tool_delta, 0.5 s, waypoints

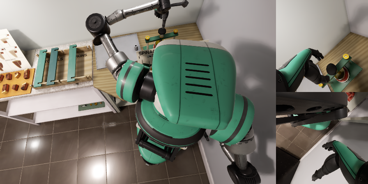R 350 993 107, 24 46 -86, -3 89 46, 96, tips 15 -12 123, 21 106 124, 4 106 125, -13 107 122, -28 104 102. L 105 641 748, 0 100 0, -2 0 -100, 65, tips 15 -7 124, 24 -86 126, 6 -87 125, -10 -40 66, -21 -38 58. Base. Camera 1778, -7 91 40, 100 8 0

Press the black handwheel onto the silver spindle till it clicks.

R500500500 L500501487500500500501t500500500i500500500m500500501r500500500l500499501 B500500500
